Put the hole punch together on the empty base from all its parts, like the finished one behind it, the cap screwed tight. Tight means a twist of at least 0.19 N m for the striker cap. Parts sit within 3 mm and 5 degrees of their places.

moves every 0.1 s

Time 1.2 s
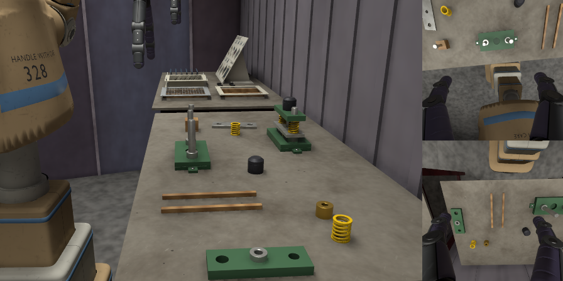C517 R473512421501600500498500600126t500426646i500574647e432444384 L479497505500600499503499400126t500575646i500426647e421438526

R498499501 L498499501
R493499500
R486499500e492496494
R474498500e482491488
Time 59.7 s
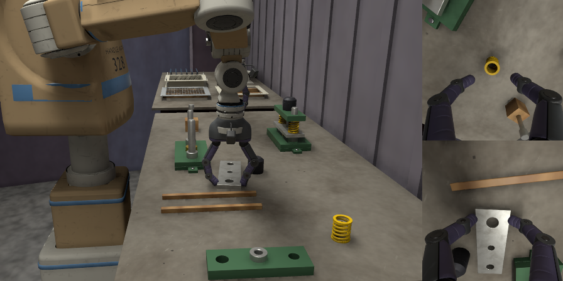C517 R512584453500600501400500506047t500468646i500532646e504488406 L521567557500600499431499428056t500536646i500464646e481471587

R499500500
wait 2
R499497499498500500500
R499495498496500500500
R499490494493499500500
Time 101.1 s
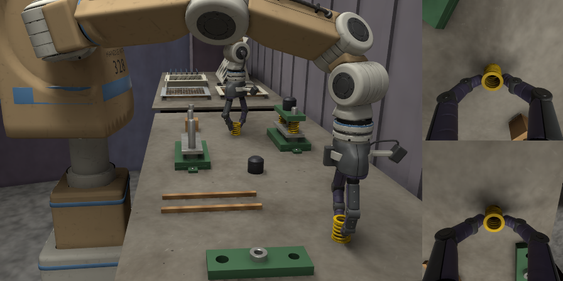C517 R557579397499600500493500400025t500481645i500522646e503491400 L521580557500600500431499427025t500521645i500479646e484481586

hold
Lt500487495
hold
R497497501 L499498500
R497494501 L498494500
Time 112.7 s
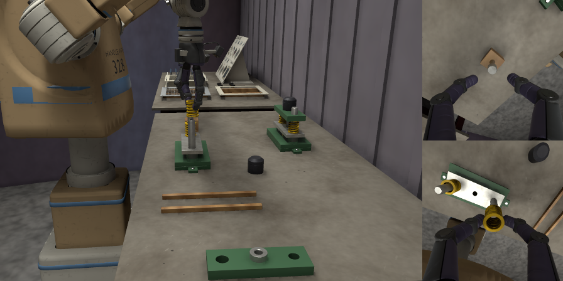C517 R489547487499600499544499410024t500481646i500522646e491457436 L484557570499600499431499427046t500531646i500469646e458466612

hold
hold
hold
hold
R500499497 L500499498
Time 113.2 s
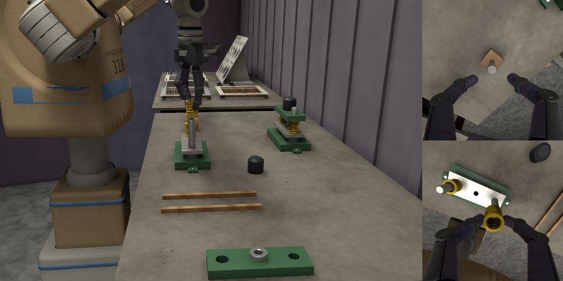C517 R488547487499600499544500410024t500481646i500522646e491457435 L484557570500600499431499427046t500531646i500469646e458466612

R500499496 L500499497
L500498497
hold
hold
hold
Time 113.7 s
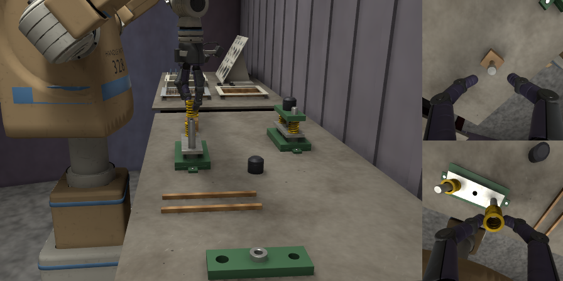C517 R489547487499600499544500410024t500481646i500522646e491457435 L485557570500600499431499427046t500531646i500469646e458466612

hold
R499500498
R499502498
R498503498
R497504498
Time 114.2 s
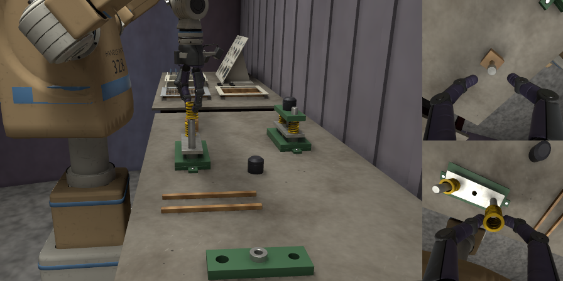C517 R488548486499600499544500410024t500481646i500522646e492458435 L485557569500600499431499427046t500531646i500469646e458466612

R497505498
R498506498
R499505498
R499505499
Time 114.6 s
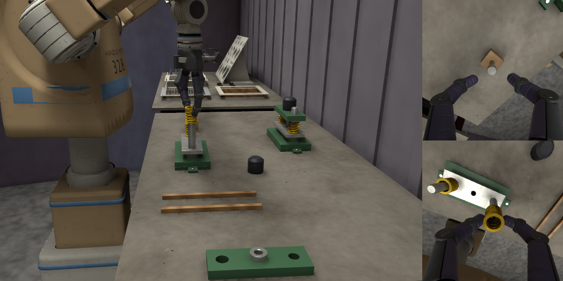C517 R488551486499600499544500410024t500481646i500522646e493459435 L485557569500600499431499427046t500531646i500469646e458466612

R499505499
R499505499
R499505498
R499505498
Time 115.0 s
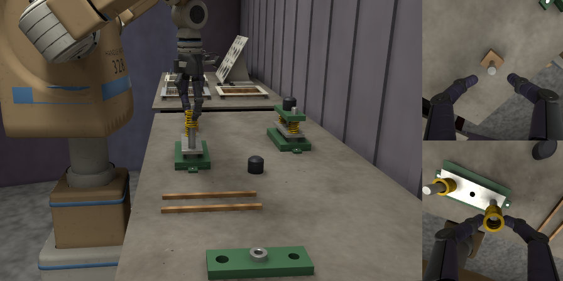C517 R488553486499600499544500410024t500481646i500522646e494461436 L485557569500600499431499427046t500531646i500469646e458466612

R499504499
R499504499
R499505499
R499505499
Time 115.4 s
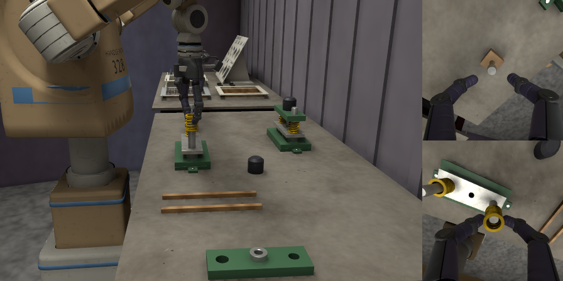C517 R488556486499600499544500410024t500481646i500522646e494462436 L485557569500600499431499427046t500531646i500469646e458466612

R499505499
R499505499
R499505499
R499504499
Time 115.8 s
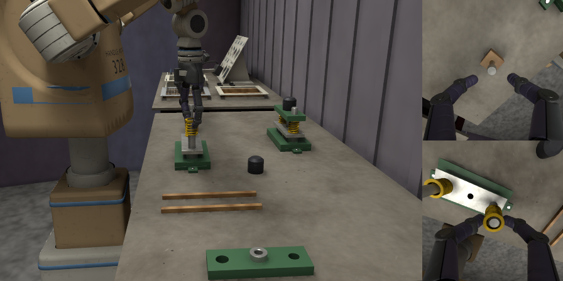C517 R488558486499600499544500410024t500481646i500522646e495464437 L485557569500600499431499427046t500531646i500469646e458466612

R499504499
R499504498
R499505498
R499505498
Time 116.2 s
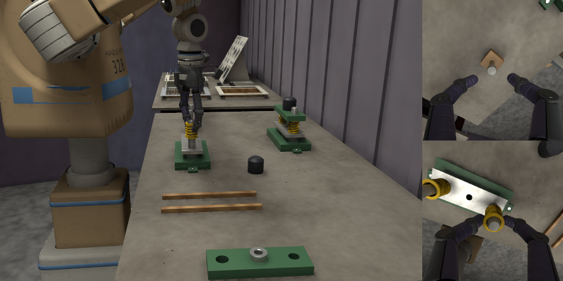C517 R488561486499600499544500410024t500481646i500522646e496466438 L485557569500600499431499427046t500531646i500469646e458466612

R499505499e500502503
R499505499
R499505499
R499505499
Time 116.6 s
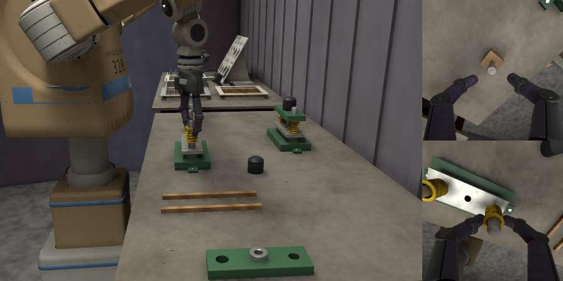C517 R488563486499600499544500410024t500481646i500522646e496467439 L485557569500600499431499427046t500531646i500469646e458466612

R499505499
R499504499
R499504499
R499505499
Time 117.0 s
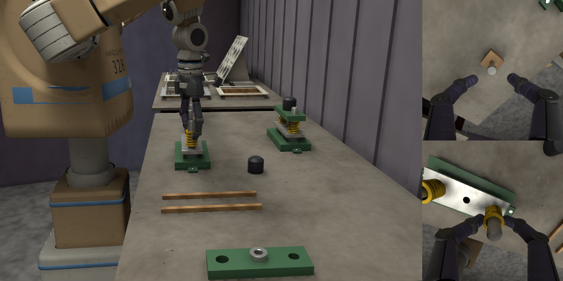C517 R488566486499600499544500410024t500481646i500522646e497468439 L485557569500600499431499427046t500531646i500469646e458466612

R499505499
R499504499
R499503498
R499502499
